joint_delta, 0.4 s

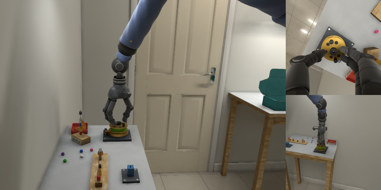R joints 114 18 137 92 34 21 145, 665 -733 91, 0 0 -100, 97 23 0, 43, tips 0 -34 176, 15 29 177, -15 33 178. Torso joints 814. Base. Camera 1007 336 505, -39 -89 -25, -92 39 5

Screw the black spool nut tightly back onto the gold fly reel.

R549473472555501476483517t500492500i500512500m500508500 B500500500
